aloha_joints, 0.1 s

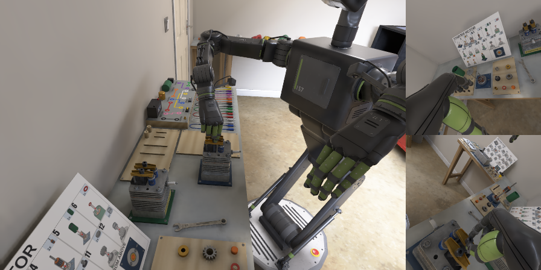R joints 95 43 -101 106 106 -47 -25, 442 -67 177, 1 1 -100, 16 99 1, 1, tips 14 35 124, 16 59 126, 6 44 70, -10 40 61, -21 40 55. L joints 54 71 -15 123 76 -102 37, 405 344 339, 0 0 -100, -100 0 0, 96, tips 15 12 123, 21 -106 124, 4 -106 125, -13 -107 122, -28 -104 102. Torso joints 446. Base. Camera 780 530 652, -36 -74 -56, -90 43 2
[0.939, 1.240, -0.270, 2.154, 1.325, -1.774, 0.653, 1.00, 0.015, 0.012, 0.123, 0.021, -0.106, 0.124, 0.004, -0.106, 0.125, -0.013, -0.107, 0.122, -0.028, -0.104, 0.102, 1.658, 0.757, -1.760, 1.854, 1.852, -0.813, -0.439, 0.02, 0.014, 0.035, 0.124, 0.016, 0.059, 0.126, 0.006, 0.044, 0.070, -0.010, 0.040, 0.061, -0.021, 0.040, 0.055, 0.446, 0.000, 0.000, 0.000]

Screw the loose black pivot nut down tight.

[0.945, 1.237, -0.272, 2.153, 1.325, -1.778, 0.652, 1.00, 0.015, 0.012, 0.123, 0.021, -0.106, 0.124, 0.004, -0.106, 0.125, -0.013, -0.107, 0.122, -0.028, -0.104, 0.102, 1.750, 0.775, -1.868, 1.980, 1.556, -0.711, 0.093, 0.01, 0.016, 0.047, 0.120, 0.018, 0.042, 0.120, 0.006, 0.044, 0.067, -0.010, 0.040, 0.058, -0.021, 0.040, 0.053, 0.445, 0.000, 0.000, 0.000]
